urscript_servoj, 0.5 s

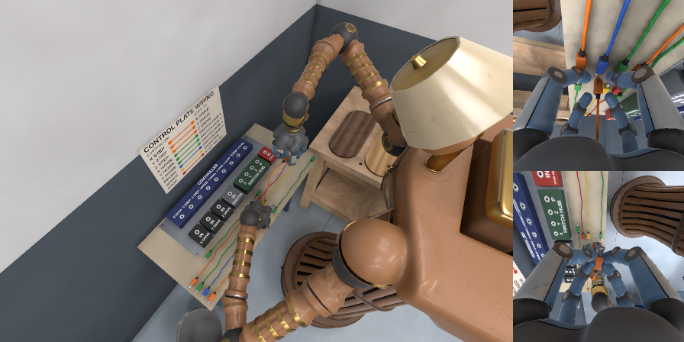R joints 41 107 -77 135 111 -87 -35, 436 -74 370, 0 0 -100, -64 77 0, 13, tips 0 -16 175, 15 8 175, 3 16 175, -12 -8 174. L joints 67 61 -113 131 60 -64 -57, 473 68 42, 8 -48 -87, 59 73 -35, 43, tips 0 31 179, 31 0 179, 0 -31 179, -31 0 179. Torso joints 394. Base. Camera 230 510 1221, 28 -46 -84, -86 -50 -1
servoj([0.7171, 1.8712, -1.3455, 2.3529, 1.9322, -1.5136, -0.6089]) # right
rq_move(239) # right
set_thumb([0.000, -0.016, 0.175]) # right
set_index([0.015, 0.008, 0.175]) # right
set_middle([0.003, 0.016, 0.175]) # right
set_ring([-0.012, -0.008, 0.174]) # right
servoj([1.1635, 1.0686, -1.9726, 2.2838, 1.0468, -1.1239, -1.0019]) # left
rq_move(199) # left
set_thumb([0.000, 0.031, 0.179]) # left
set_index([0.031, 0.000, 0.179]) # left
set_middle([0.000, -0.031, 0.179]) # left
set_ring([-0.031, 0.000, 0.179]) # left
set_torso([0.394])
set_base([0.000, 0.000, 0.0000])

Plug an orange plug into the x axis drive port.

servoj([0.7179, 1.8706, -1.3449, 2.3531, 1.9322, -1.5130, -0.6094]) # right
rq_move(255) # right
set_thumb([0.004, 0.010, 0.155]) # right
set_index([-0.020, -0.020, 0.144]) # right
set_middle([-0.014, -0.020, 0.146]) # right
set_ring([0.017, 0.020, 0.149]) # right
servoj([1.1372, 1.0507, -1.9733, 2.2671, 1.0265, -1.1248, -0.9868]) # left
set_index([0.032, 0.000, 0.179]) # left
set_middle([0.000, -0.032, 0.179]) # left
set_ring([-0.032, 0.000, 0.179]) # left
set_base([0.000, 0.000, -0.0001])
